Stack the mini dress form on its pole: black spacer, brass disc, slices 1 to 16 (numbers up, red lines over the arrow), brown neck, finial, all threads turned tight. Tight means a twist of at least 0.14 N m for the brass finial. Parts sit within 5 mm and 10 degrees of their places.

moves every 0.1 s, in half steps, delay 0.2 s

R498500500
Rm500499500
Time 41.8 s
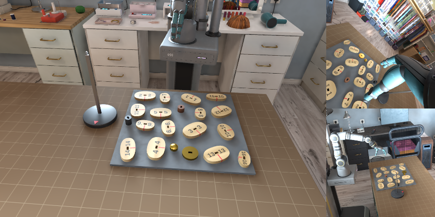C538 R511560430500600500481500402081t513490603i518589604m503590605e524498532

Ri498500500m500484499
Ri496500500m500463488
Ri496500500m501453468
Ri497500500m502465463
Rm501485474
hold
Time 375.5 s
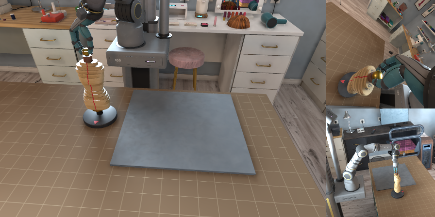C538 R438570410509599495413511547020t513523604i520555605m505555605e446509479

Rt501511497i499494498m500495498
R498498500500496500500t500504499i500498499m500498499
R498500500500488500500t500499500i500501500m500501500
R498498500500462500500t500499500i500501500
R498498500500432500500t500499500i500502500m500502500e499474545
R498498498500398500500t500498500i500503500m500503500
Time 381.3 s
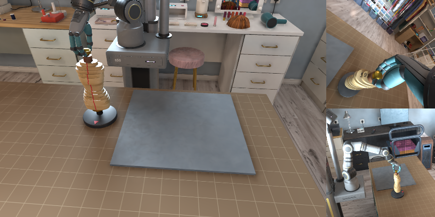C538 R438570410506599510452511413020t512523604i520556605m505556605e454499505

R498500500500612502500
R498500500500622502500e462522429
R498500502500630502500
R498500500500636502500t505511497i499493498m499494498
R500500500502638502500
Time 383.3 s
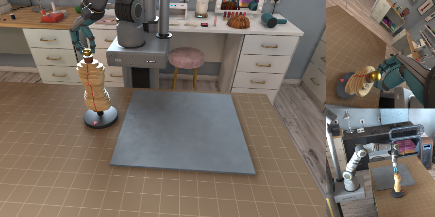C538 R438570410510599497405510530020t506521604i519556605m506552603e447507484

R498498498500358500500t505492500i500509500m500511501
R500498500500364500500t505492500m500510501
R500498498500374500500t502495500
R498498498498386502500i501501500
R498496498498398502500
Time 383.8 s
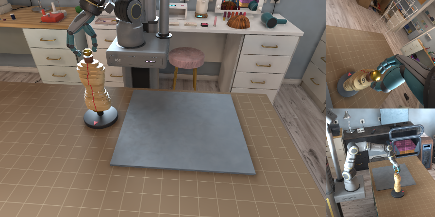C538 R438570410510599505411512455037t513514604i519565605m506563604e450501498

R498496498498408502500m500501500
R498496498498414500500
R498498498498416500500
R498498498498414500500
R498498498498410500500
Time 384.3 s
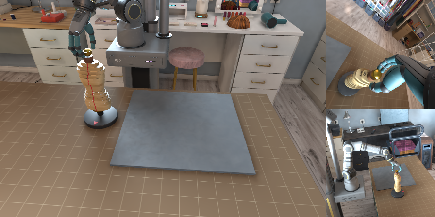C538 R438569410504599511464511407041t513512604i520566605m506566605e454499505

R498498498500410500500
R498498498498430500500
hold
R500500500
hold
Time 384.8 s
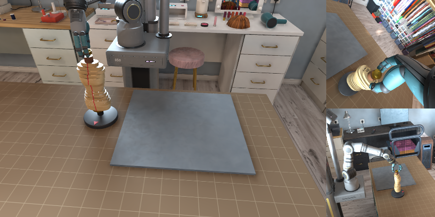C538 R438569410498599511516511402041t513512604i520566605m506566605e450499503

hold
hold
R504502499t499503500i500497500m500498500
R511504498t499509500i500492500m500492500
Rt500512500i500488500m500489500
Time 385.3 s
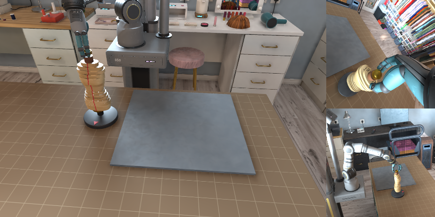C538 R438569410498599510521510403040t513512604i520565605m506565605e450499503

R508502500t500511500i500489500m500489500
R504502501502500500500t500508500i500495500m500501500
Rt500501499i499499499m500498499
Rt501510496i498494497m499493497
R500500500500506500500t503519493i498489496m499487495
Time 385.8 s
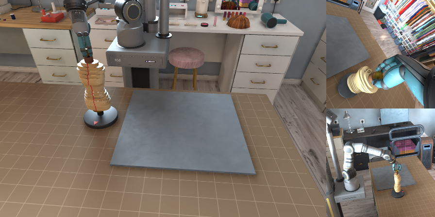C538 R440569410498599510521511403021t512524604i521556606m506559605e450499503

R498500500500540500500t503520492i498488496m499487495
R498498502500580500500t503521492i498488496m500486495
R496498501500614500500
R496498501500630500500m500485495
R492498500498626502500t507521492i499490497m499484494
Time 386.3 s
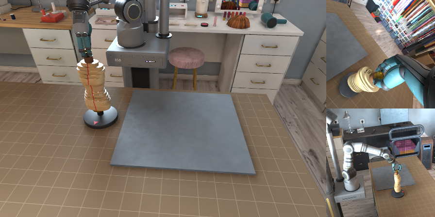C538 R440570410501599512492512401018t509525603i520553604m506559605e453499505

R492498500498594502500
Rm498482493
Rt499513495i499495499m498486496
hold
Rt499508497i499492498
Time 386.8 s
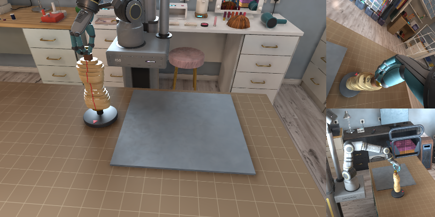C538 R440570410507599508440511420000t516539599i519547603m506548602e454499504

Rt499505498i499493498m500494498
Rt499501500i500495499m500496499
Rt499499501i500497499m500497500
R497500503500494500500t498492503i500504501m500504501
R497502505500488500500t497481504i500512502m500513502
R497502505500476500500t497475504i501517501m500513501
R497502505502462500500t496473503i500515500m500514501
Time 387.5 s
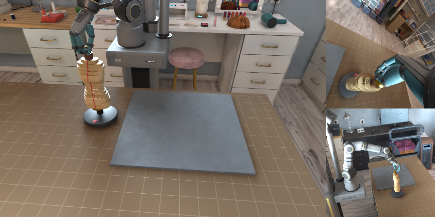C538 R440569409507599508440510420000t516538601i520548605m505550604e454499504

R497502503502444500500t495476501m500508500
R500498500500430500500t497488500
R500496498500422500500t499499500
R498496498500416500500t501504500
R498496498500410500500t501504500
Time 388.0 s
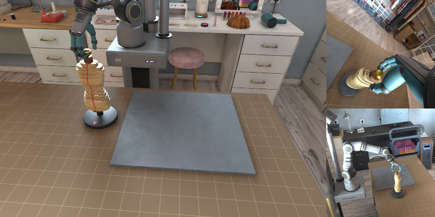C538 R440570410504599511466511406045t512508604i520565605m505566605e455499506

R498498498498412500500
R498498498498434500500
hold
hold
hold
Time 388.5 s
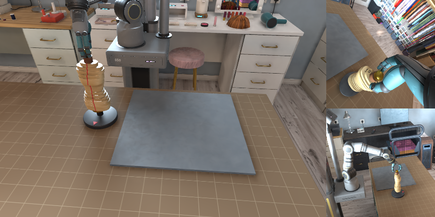C538 R439569410498599511517511402041t513512604i520566605m505566605e451499503

hold
hold
R500502500t500504500i500496500m500496500
R500504498t500509500i500491500m500491500
Rt500512500i500489500m500488500
Rt500511500i500490500m500490500
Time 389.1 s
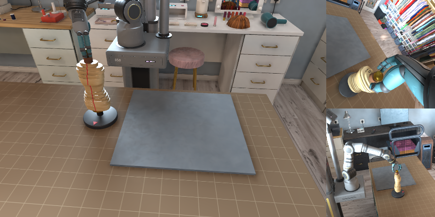C538 R439569410498599510521511403037t513514604i520564605m505564605e451499503

Rt500500499i500501500m500499499
Rt501505498i499499499m500497497
Rt502515495i499495498m499492496
R500500502500508500500t502520493i499491497m499488496
R498500502500540500500i499491497
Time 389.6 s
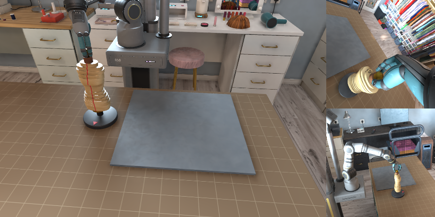C538 R440569410498599510522511403022t513523604i520557605m506559605e450499503

R498500502502580500500t502520492i499488496m500485495
R496500501502614500500m500484495
R496500501500630500500i498489497
R492500500498626502500i498492498m498483494
R492498500496592501500t502518493i499495499
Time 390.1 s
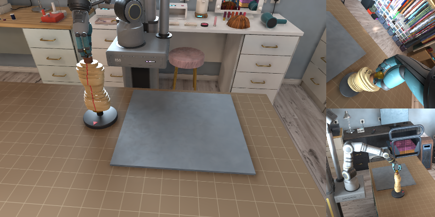C538 R440570410502599512484512402014t513528603i520551603m506559605e454499505

R492500500498556502500t499514495i500496499m498483494
Rt499510496i500494498m500490497
Rt500507497i499493498m500493498
Rt500505499i499494499m500495499
Rt500501500i499496499m500496499
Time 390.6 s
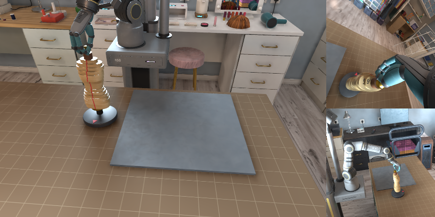C538 R440570409507599508440511421000t514541599i519547603m505546602e454499504

Rt499498502i500497500m500497500
R497500503500498500500t499497502i500498500m500498500
R497500503500494500500t499490503i501504501m500505501
R497502505502488500500t498480504i501514501m500513502
R497502505502480500500t498475503i501517500m500517501
R499502504502470500500t496475502i500514500m500514500
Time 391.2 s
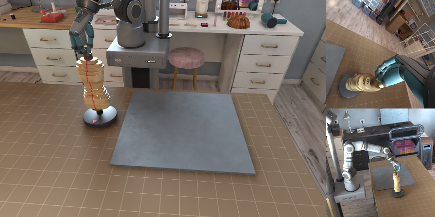C538 R439569409506599508441510420004t516535602i520552605m505552605e454499504

R499502504500458500500t495477501m500508500
R500498500500446500500
R500498500500438500500t499498500
R498498498500434500500t501503500i500501500
R498498498500432500500t501505500
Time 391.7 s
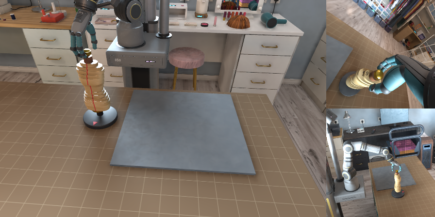C538 R439569410504599510464511407045t512508604i520565605m505566605e455499505

R498498498500430500500
R500498498500426500500
R500498500498430498500
R500498498498448498500
hold
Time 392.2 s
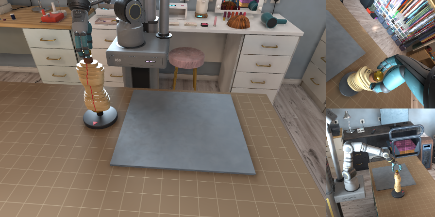C538 R440569410499599511509511401041t513512604i520566605m505566605e452499504

hold
hold
R498500500
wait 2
R500502500t500504500i500496500m500496500
R500504500t500509500i500491500m500491500
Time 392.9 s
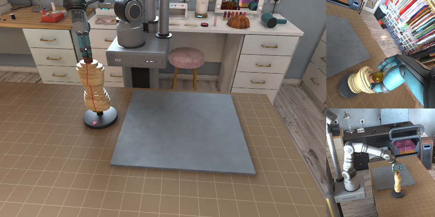C538 R439569410498599510522511403041t513512604i520566605m505566605e451499503

Rt500511500i500488500m500488500
Rt500511500i500489500m500490500
Rt500499500i500501500m500499499
Rt501505498i499500499m500496497
Rt502515494i498495497m499492495
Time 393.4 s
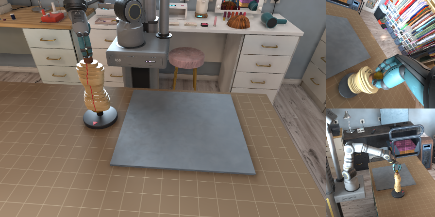C538 R440569410498599510522510403021t513523604i520555606m505558606e451499503

R498500502500508500500t502520492i498491497m499488495
R498500502502540500500t502517494
R496498499502580500500t502519493i499489497m500485495
R496498501502614500500t502519493
R494498501500632502500
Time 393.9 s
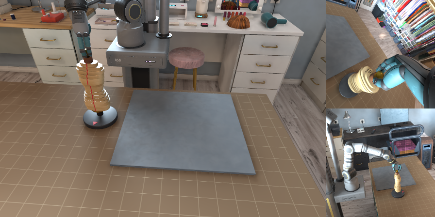C538 R440570410500599511508511401018t512526603i519554604m505559605e452499504

R492498500498626502500i499493498m499484495
R492498500497592503500i500496499
R492500500498554502500t499514495i500496499m499483495
R494500501498524502500t499511496i499495499m499489497
Rt499508497i499493498
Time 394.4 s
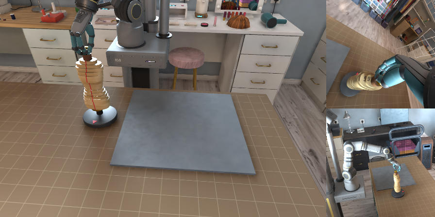C538 R440569409506599509445511417000t516539599i519547603m505550603e454499504

Rt500506498i499493498m499493498
Rt500501500i500495499m500495499
Rt499498502i500497500m500497500
Rt499495502i500499500m500499500
Rt499494502
R497502505502496500500t498488503i500506501m500506501
R497502505502488500500t498479503i501515501m500512501
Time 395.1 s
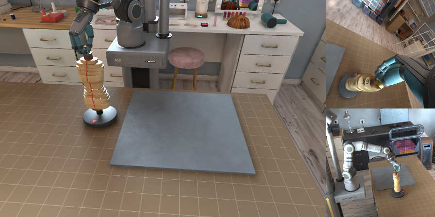C538 R439569409507599508440510421000t515538601i519547604m506547604e454499504

R497502505502474500500t497475504i500517501m500517501
R499502504500460500500t496475502i500513500m500514500
R499502504500442500500t495478501m500508500
R500498500500428500500t497490500
R498496498500420500500t499500500
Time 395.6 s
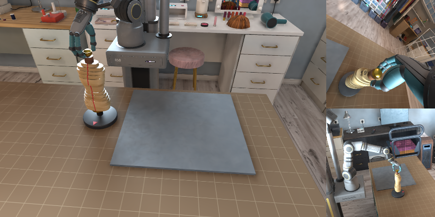C538 R439570410505599510454511412042t513512604i520566605m506566605e455499505

R498496498500414500500t501504500
R500496498498410500500
R500498498498416500500
R498498498498440500500
hold
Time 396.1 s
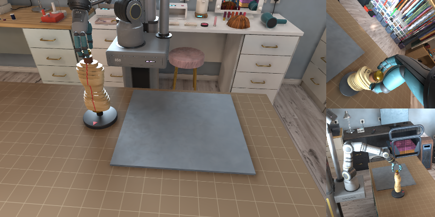C538 R439569410499599511506511401042t513512604i520566605m506566605e453499504

hold
R500500500500494498500
hold
hold
R500500500500500500500
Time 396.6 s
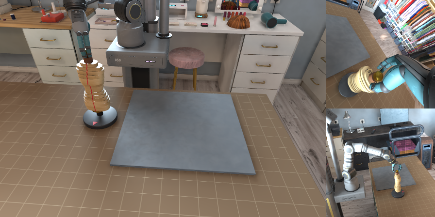C538 R439569410498599510521511403042t513512604i520566605m506566605e451499503

Rt500504500i500496500m500496500
R500502498t500510500i500490500m500490500
R500504498t500512500i500488500m500488500
Rt500511500i500489500m500490500
Rt500503500i500495500m500502499
Rt500498500i500499500m500500499
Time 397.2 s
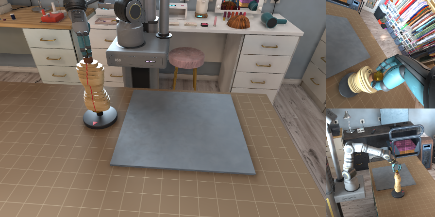C538 R439569410498599510521510403026t513520604i520558605m506560606e451499503

Rt501507498i499496499m499493498
Rt502517495i499491497m499487497
R498500502502516500500t502525490i498486495m499484494
R498500502502552500500t502523491
R496500501502592500500t502523491m500484494
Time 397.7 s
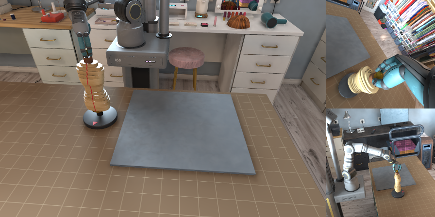C538 R440570409498599510521510403018t513525604i520553605m505558606e451499503

R494500501500620500500
R494500501500634500500t504523491
R492498500498618502500i499494498m498481492
R492498500498582502500i500498500m498481493
R492498500t500512495i499495499m499488496
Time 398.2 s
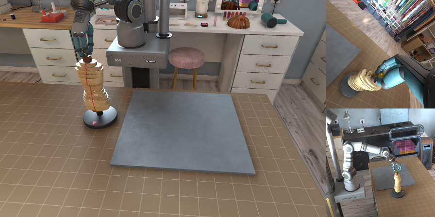C538 R440570410505599511463512408004t515534602i519543602m507556605e454499504

Rt500506498m499494499
Rt499501501i499495499m499497500
Rt499498502i500496500m499497500
Rt499496502i500498500m500498500
Rt499495502i500499500m500499500
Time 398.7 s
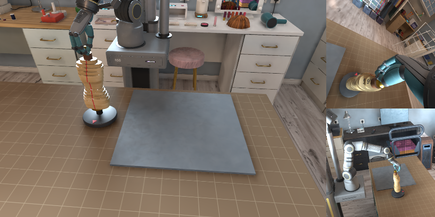C538 R439569409507599508440511421000t514540600i519546604m505547604e454499503

R497500503500498500500t499493502i500501500m500501500
R497502505500494500500t498486503i501508501m500508501
R497502505500484500500t498478503i501515501m500512501
R497502505500472500500t497476502i500517500m500516500
R497502503500456500500t496477501m500512500
R498498502500440500500t496484500
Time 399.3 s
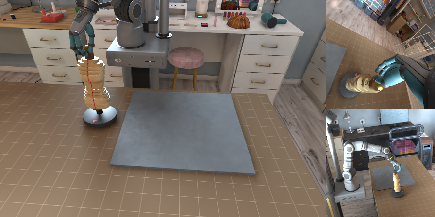C538 R439570409506599509445511418024t515523604i520560606m505559605e455499504

R500498500500426500500t499495500i500503500
R500496498500420500500t500501500
R498496498500414500500
R498496498498408500500
R498498498498420500500
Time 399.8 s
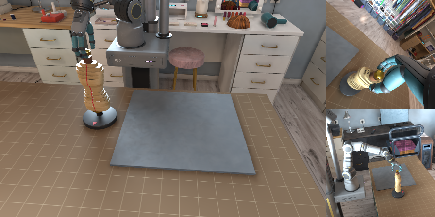C538 R439569410502599511486512402042t512511604i520566605m505566605e454499505

R500498498498444500500
hold
hold
hold
R498500500
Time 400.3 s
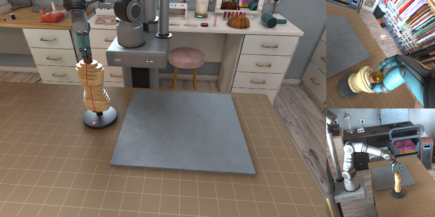C538 R439569410498599510521511403042t513512604i520566605m505566605e451499503

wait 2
R498502498t500506500i500494500m500495500
R498504498t500511500i500489500m500489500
Rt500512500i500488500m500488500
Rt500510500i500494500m500493500
Rt500503500i500497500m500502499
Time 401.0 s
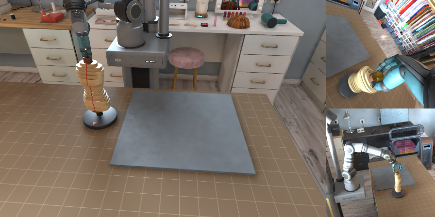C538 R439569409498599510521511403025t513521604i520557606m506559606e451500502

Rt500499500m500497499
Rt501508497i499493498m500492497
R500500500500506500500t502518493i498488496m499487496
R498500502500540500500t503524490i498486495m499485494
R498500502500580500500t502523491
R496500501502614500500m500485494
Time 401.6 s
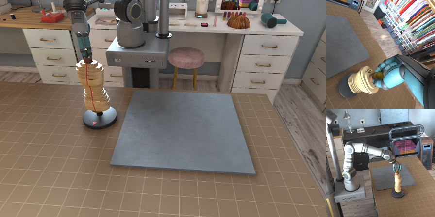C538 R440570409498599511518511402017t513526603i520553605m505558605e451499503

R494500501500632500500t504522491m499484494
R492500500498626502500t508522492m498483494
R492498500497594503500t505521491i498493498m498481493
Rt501514494i499496499m499483494
Rt500511495m500491497
